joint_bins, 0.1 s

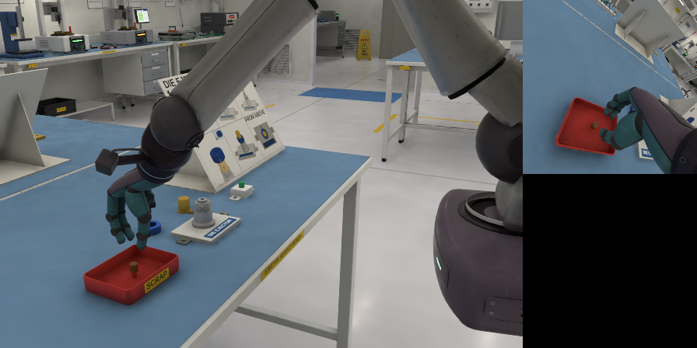R joints 4 40 17 98 -75 31 96, 626 29 76, 0 0 -100, 90 -45 0, 27, tips 15 26 124, 24 68 125, 6 68 125, -10 41 60, -21 40 55. Torso joints 651. Base. Camera 232 711 444, 24 -92 -32, -97 -25 -1

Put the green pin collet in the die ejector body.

134 126 125 131 128 122 126 72 128 128 128 128 128 128 128 128 128 128 128 128 128 128 128 128 128 128 128
